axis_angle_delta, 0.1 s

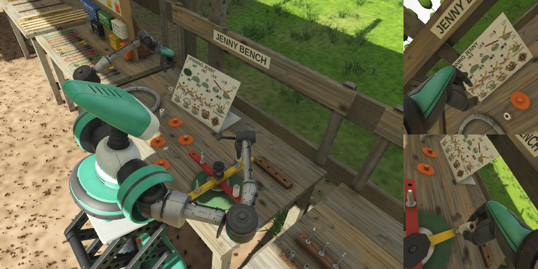R 531 -149 159, 2 0 -100, 70 71 1, 13, tips 16 25 124, 15 61 125, 6 45 65, -10 42 58, -22 41 52. L 560 442 296, 2 1 -100, -100 9 -2, 16, tips 15 -25 124, 15 -68 126, 7 -43 74, -10 -40 66, -21 -39 59. Base. Camera -146 -761 1081, 45 59 -67, 79 -61 0

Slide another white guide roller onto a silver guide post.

right position: 0.0 0.0 -2.4; gripper: 0.0; thumb: 0.0 0.7 -0.1; index: 0.1 -0.6 -0.2; middle: 0.0 0.0 0.0; ring: 0.0 0.0 0.0; little: 0.0 0.1 -0.1
left position: 0.0 0.0 0.0; gripper: 1.6; thumb: 0.0 0.0 0.0; index: 0.0 0.0 0.0; middle: 0.0 0.0 0.0; ring: 0.0 0.0 -0.1; little: 0.0 0.0 0.0
base: 0.0 0.0 0.0
